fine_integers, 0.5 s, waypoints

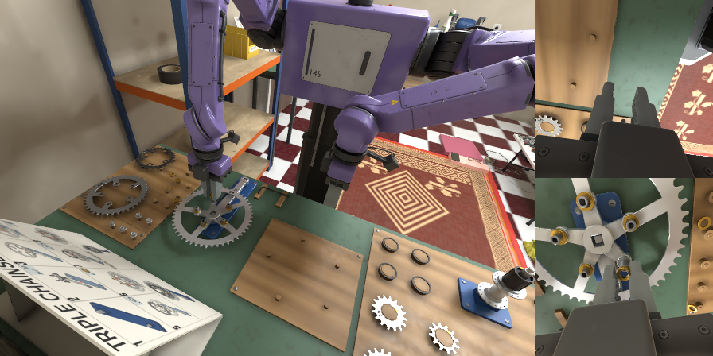R 462 -206 73, 0 0 -100, 1 -100 0, 17. L 374 87 127, 0 0 -100, -100 -1 0, 24. Base. Camera 840 99 546, -70 -28 -65, -43 90 8
46166,-20619,7316,-31397,-139,-7,1655,37352,8659,12687,22339,-22045,44,2411,0,0,0

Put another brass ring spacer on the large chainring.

46159,-20743,5508,-31410,-141,-21,42,37340,8677,12691,22338,-22041,45,2411,-2,1,4
